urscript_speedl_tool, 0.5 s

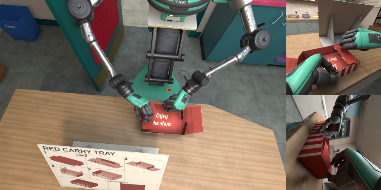R 32 699 189, 14 64 -76, 92 -37 -14, 26, tips 15 26 125, 21 66 125, 4 68 125, -12 68 122, -28 70 109. L 140 725 270, -62 78 9, 18 3 98, 0, tips 15 -40 124, 21 -51 126, 4 -51 125, -12 -47 121, -27 -49 110. Base. Camera 765, 3 91 41, 100 -4 0

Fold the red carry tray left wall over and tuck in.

speedl(in_tool([-0.008, 0.002, -0.009, -0.01, 0.01, 0.03]), a=5) # right
rq_move(183) # right
set_thumb([0.000, 0.000, 0.000]) # right
set_index([0.000, 0.000, 0.000]) # right
set_middle([0.000, 0.000, 0.000]) # right
set_ring([0.000, 0.000, 0.000]) # right
set_little([0.000, 0.000, 0.000]) # right
speedl(in_tool([0.000, 0.000, 0.000, 0.00, 0.00, 0.00]), a=5) # left
rq_move(255) # left
set_thumb([0.000, 0.000, 0.000]) # left
set_index([0.000, 0.000, 0.000]) # left
set_middle([0.000, 0.000, 0.000]) # left
set_ring([0.000, 0.000, 0.000]) # left
set_little([0.000, 0.000, 0.000]) # left
set_base([0.000, 0.000, 0.000])
